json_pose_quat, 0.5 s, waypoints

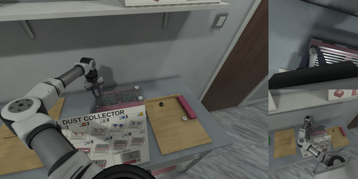R 836 106 107, -1 0 -100, 45 -89 0, 24. Base. Camera 250 -17 674, 70 -15 -69, -21 -98 0
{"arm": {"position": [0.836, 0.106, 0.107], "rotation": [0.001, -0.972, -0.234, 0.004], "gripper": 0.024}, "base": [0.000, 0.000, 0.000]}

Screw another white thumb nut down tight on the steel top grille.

{"arm": {"position": [0.838, 0.105, 0.107], "rotation": [-0.001, -0.974, -0.227, 0.001], "gripper": 0.035}, "base": [0.000, -0.001, 0.000]}
